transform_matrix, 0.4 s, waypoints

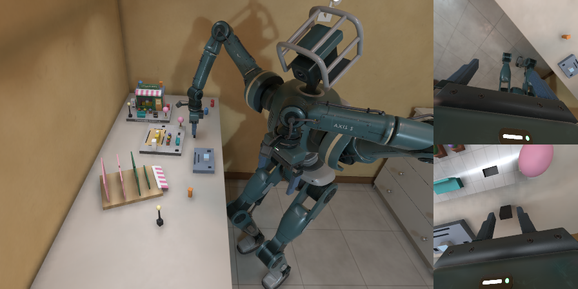R 254 -459 826, 0 1 -100, -53 -85 0, 46. L 360 211 1110, 0 0 -100, 0 -100 0, 110. Base. Camera 822 569 1624, -46 -65 -60, -85 53 7
right matrix: 0.848 -0.531 -0.002 0.254 -0.531 -0.848 0.005 -0.459 -0.005 -0.003 -1.000 0.826; gripper: 0.046
left matrix: 1.000 0.001 0.001 0.360 0.001 -1.000 0.000 0.211 0.001 0.000 -1.000 1.110; gripper: 0.110
base: 0.000 0.000 0.000

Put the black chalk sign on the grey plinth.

right matrix: 0.848 -0.530 -0.001 0.253 -0.530 -0.848 0.005 -0.459 -0.003 -0.004 -1.000 0.811
left matrix: 1.000 0.001 0.001 0.359 0.001 -1.000 0.000 0.211 0.001 0.000 -1.000 1.110
